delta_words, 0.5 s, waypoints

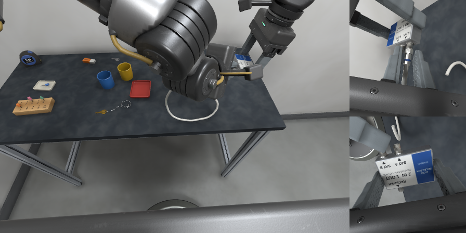R 201 298 381, -21 98 -1, -5 0 100, 74. L 148 291 350, 59 48 65, -14 85 -50, 18. Camera 1342, 0 82 57, 100 0 0

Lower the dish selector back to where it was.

R up 1 tipaway 0 close 10 L left 4 up 1 away 1 tipnear 60 ccw 12 tipright 4
